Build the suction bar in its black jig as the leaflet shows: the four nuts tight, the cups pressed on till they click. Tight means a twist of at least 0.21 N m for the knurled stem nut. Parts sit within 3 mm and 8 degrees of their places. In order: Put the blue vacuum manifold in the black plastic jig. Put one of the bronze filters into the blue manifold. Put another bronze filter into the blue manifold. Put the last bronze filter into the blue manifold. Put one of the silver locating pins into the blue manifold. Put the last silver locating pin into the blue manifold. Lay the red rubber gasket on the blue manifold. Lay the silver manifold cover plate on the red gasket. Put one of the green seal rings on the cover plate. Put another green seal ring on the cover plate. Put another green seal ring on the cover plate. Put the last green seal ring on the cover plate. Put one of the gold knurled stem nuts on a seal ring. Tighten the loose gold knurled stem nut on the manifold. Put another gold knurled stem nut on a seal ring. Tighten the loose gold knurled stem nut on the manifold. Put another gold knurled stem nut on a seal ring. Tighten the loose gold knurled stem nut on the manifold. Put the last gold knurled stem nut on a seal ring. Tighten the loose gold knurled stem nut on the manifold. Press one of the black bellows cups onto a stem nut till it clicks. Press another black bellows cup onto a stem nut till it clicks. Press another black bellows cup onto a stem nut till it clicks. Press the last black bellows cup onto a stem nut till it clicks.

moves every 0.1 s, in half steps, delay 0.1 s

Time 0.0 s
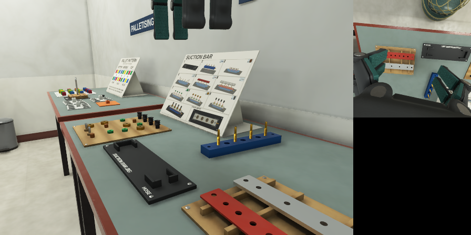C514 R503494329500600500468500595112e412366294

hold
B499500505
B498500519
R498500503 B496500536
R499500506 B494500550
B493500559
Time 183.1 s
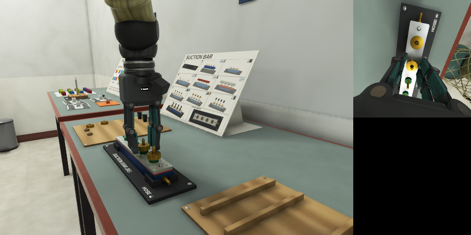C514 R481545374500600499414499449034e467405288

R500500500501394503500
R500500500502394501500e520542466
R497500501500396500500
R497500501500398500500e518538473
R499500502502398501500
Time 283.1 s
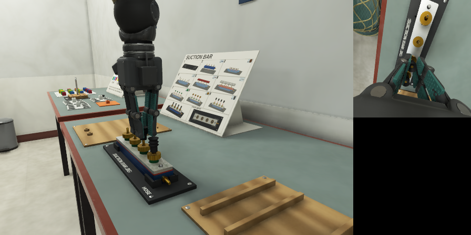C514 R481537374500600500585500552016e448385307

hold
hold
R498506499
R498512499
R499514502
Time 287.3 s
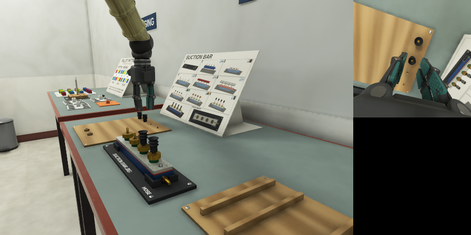C514 R468544475500600499585501552035e439422379

R498512499
hold
hold
hold
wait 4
R500510500
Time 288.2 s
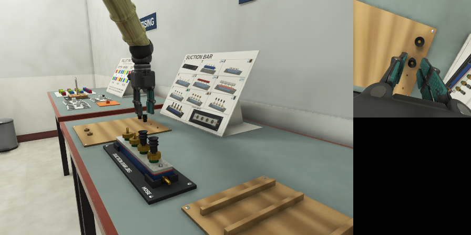C514 R468547475500600499585500552035e439424379

R500518500
R500522500
R500518500
R500512500
R500508500
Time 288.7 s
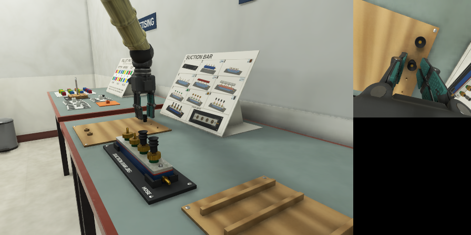C514 R468552475500600499585500552035e440426381

hold
hold
R500498500500500500465
hold
R500500500
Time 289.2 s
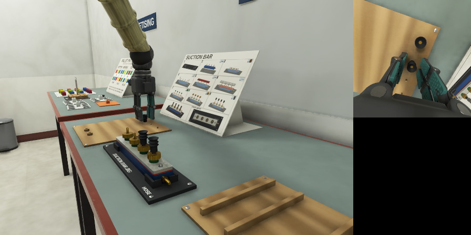C514 R469553475500600499585500552035e440427381

hold
hold
hold
hold
hold
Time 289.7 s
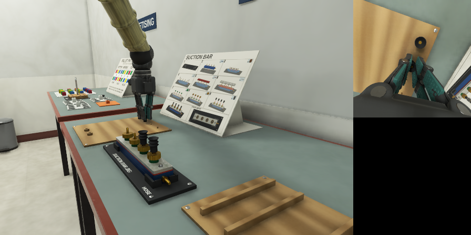C514 R469553475500600499585500552013e440427381

hold
hold
R500482500
R500458496
R500428481e500452468
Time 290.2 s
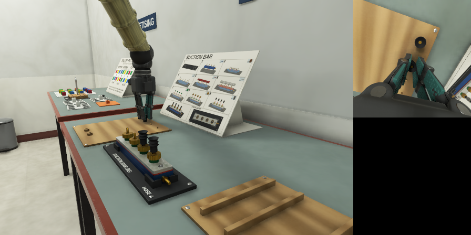C514 R469550475500600499585500552015e439424380

R500414465e502436450
R504422438
R506442415
R505464401
R505482394e514444422
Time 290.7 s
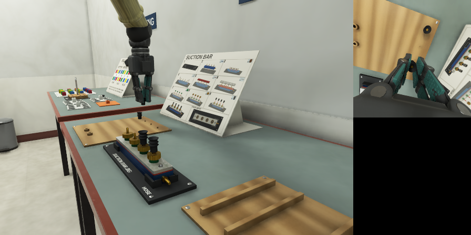C514 R469532462500600500585500552015e439408367

R506492392e516452421
R507498390e512456425
R505500389e509460426
R504500391e508462428
R507500390e506464427
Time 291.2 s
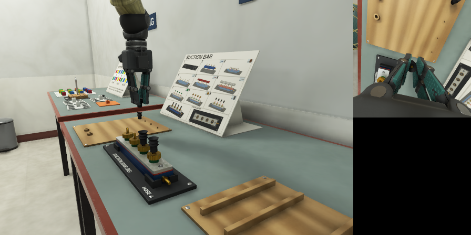C514 R471530432500600500585500552015e442394345

R507498390e504468426
R504500391e503472425
R505500394e501474428
R504504403e501478436
R505508417e501484447
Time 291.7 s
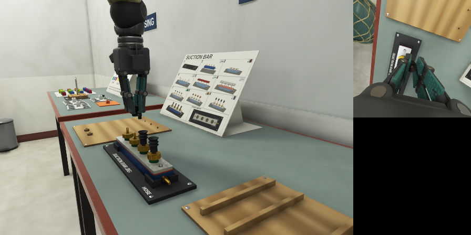C514 R472530402500600500585500552015e443385324

R505512440e501492466
R504514463e503498483
R501514482
R500510496
R499508502
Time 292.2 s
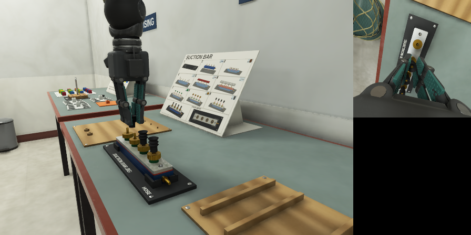C514 R473533387500600500585500552015e444383316

hold
R498502499
R498502499
hold
hold
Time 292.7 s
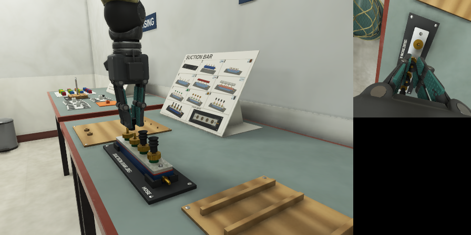C514 R473535387500600500585500552015e444384317

hold
R500500500
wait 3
R505500496
R510502492
R509504493
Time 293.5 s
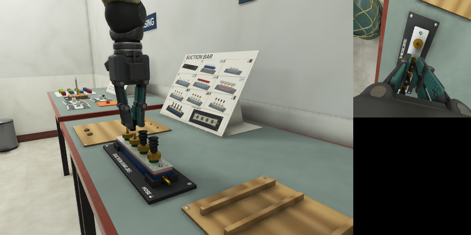C514 R474535386500600500585501552015e445384316

R503506499
R499506502
R499506502
R500506500
R500506500
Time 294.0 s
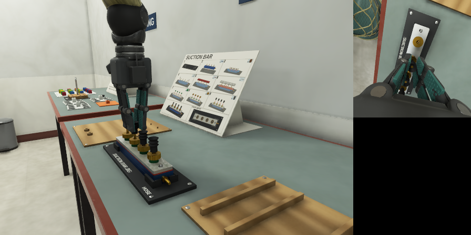C514 R474537386500600500585501552015e445385318

R498504499
hold
hold
R500506500
R500512500
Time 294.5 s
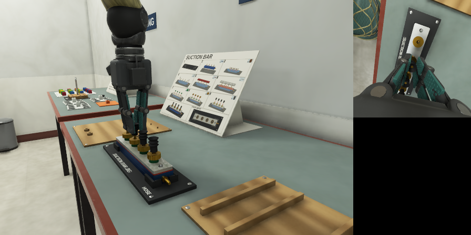C514 R474538386500600500585500552015e446385318

R500516500500500500500
R498514499e510508503
R498514499
hold
hold
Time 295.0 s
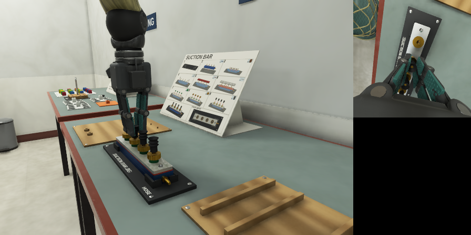C514 R474539386501600500585499552016e446386319

R500506500
R500502500499500502519
R500500500
hold
hold
R498496499
